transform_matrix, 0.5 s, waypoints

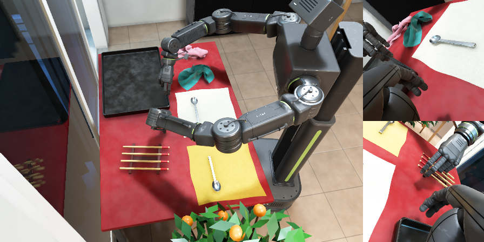R 585 -61 111, 0 0 -100, 15 99 0, 58, tips 13 5 105, 20 75 105, 5 75 105, -8 34 56, -18 33 50. L 580 140 83, 0 0 -100, 14 99 0, 58, tips 12 -4 105, 20 -75 106, 5 -75 105, -8 -34 56, -18 -33 50. Base. Camera 472 901 1161, 3 -59 -81, -100 -6 1
right matrix: -0.989 0.150 -0.003 0.585 0.150 0.989 0.001 -0.061 0.003 0.000 -1.000 0.111; gripper: 0.058; thumb: 0.013 0.005 0.105; index: 0.020 0.075 0.105; middle: 0.005 0.075 0.105; ring: -0.008 0.034 0.056; little: -0.018 0.033 0.050
left matrix: -0.991 0.135 0.003 0.580 0.135 0.991 0.003 0.140 -0.002 0.003 -1.000 0.083; gripper: 0.058; thumb: 0.012 -0.004 0.105; index: 0.020 -0.075 0.106; middle: 0.005 -0.075 0.105; ring: -0.008 -0.034 0.056; little: -0.018 -0.033 0.050
base: 0.000 0.000 0.000

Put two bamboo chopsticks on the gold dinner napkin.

right matrix: -0.987 0.159 -0.003 0.585 0.159 0.987 0.000 -0.061 0.003 0.000 -1.000 0.112; thumb: 0.013 0.004 0.105; middle: 0.005 0.074 0.105; ring: -0.008 0.033 0.056; little: -0.017 0.032 0.050
left middle: 0.005 -0.075 0.106; little: -0.017 -0.033 0.050
base: 0.042 0.032 0.096
